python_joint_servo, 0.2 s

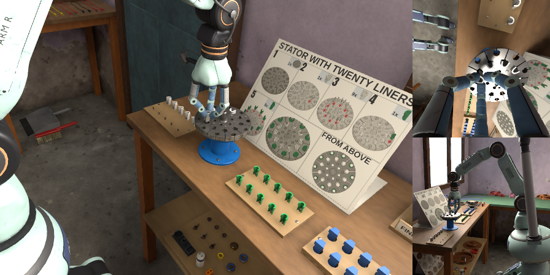R joints -3 13 104 -1 53 19, 445 20 141, 0 0 -100, 96 -27 0, 9, tips 0 -11 146, 11 7 146, -11 7 146. Torso joints 200. Base. Camera 16 -510 568, 50 62 -60, 81 -59 7
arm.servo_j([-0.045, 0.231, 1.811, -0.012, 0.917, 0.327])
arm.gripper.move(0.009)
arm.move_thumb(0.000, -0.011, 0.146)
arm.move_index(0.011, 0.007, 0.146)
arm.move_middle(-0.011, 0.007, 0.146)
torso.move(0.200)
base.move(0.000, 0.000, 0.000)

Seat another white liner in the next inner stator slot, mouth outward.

arm.servo_j([-0.046, 0.234, 1.812, -0.013, 0.913, 0.329])
arm.gripper.move(0.000)
arm.move_thumb(0.000, -0.009, 0.145)
arm.move_index(0.008, 0.004, 0.145)
arm.move_middle(-0.008, 0.005, 0.144)
